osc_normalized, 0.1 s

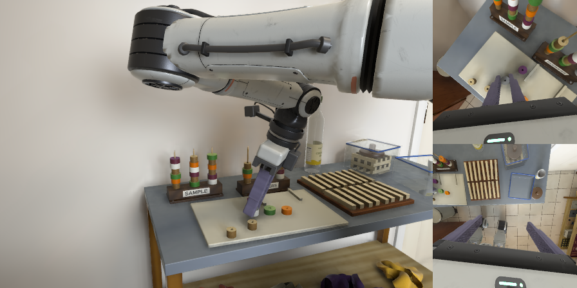R 422 -127 298, 0 0 -100, 0 -100 0, 128. L 456 315 29, 19 28 -94, 82 -57 -1, 24. Base. Camera -153 477 343, 96 -13 -26, -14 -99 -1

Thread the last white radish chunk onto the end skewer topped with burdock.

[0.000, 0.000, 0.000, 0.000, 0.000, 0.000, -1.00, 0.031, -0.004, 0.065, 0.000, 0.000, -0.042, 0.79, 0.000, 0.000, 0.000]
